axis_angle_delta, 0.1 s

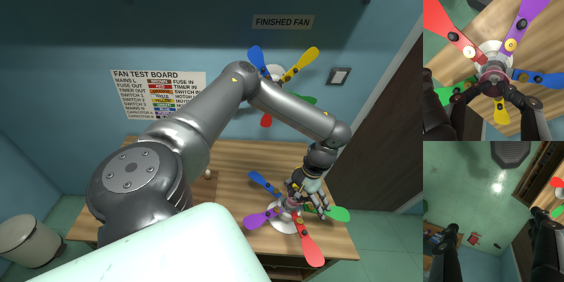R 521 -271 459, 0 0 -100, 0 100 0, 126, tips 0 -75 145, 23 74 147, 0 74 147, -23 74 147. L 541 271 166, 0 2 -100, -33 94 1, 8, tips 0 15 143, 23 -102 129, 0 -10 144, -23 -102 129. Base. Head 64 42. Camera 91 74 790, 32 66 -67, 90 -44 0

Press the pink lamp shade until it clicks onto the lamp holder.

right position: 0.1 0.0 0.0; rotation: -0.78 0.62 0.05 0.1
left position: -0.2 0.1 -1.2; rotation: 0.39 0.90 -0.21 0.4; gripper: 2.9; thumb: 0.0 0.9 0.2; index: 0.0 0.0 0.0; middle: 0.0 -1.4 0.4; ring: 0.0 0.0 0.0
base: 0.0 0.0 0.0
